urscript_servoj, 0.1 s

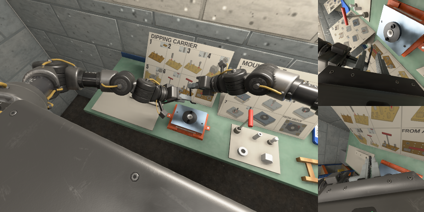R joints 77 15 -102 85 -27 -4 -54, 579 79 182, 19 70 -68, 52 -66 -54, 6. L joints 47 45 -79 117 -16 -29 130, 507 84 170, 51 -67 -54, 3 64 -77, 29. Torso joints 909. Base. Head 25 58. Camera 113 29 730, 48 22 -85, 42 -91 0
servoj([1.3504, 0.2562, -1.7802, 1.4763, -0.4690, -0.0637, -0.9415]) # right
rq_move(242) # right
servoj([0.8170, 0.7789, -1.3729, 2.0371, -0.2745, -0.5068, 2.2694]) # left
rq_move(189) # left
set_torso([0.909])
set_base([0.000, 0.000, 0.0000])
set_head([0.4321, 1.0174])

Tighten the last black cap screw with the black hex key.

rq_move(255) # right
set_base([0.000, 0.000, -0.0001])
set_head([0.4300, 1.0167])
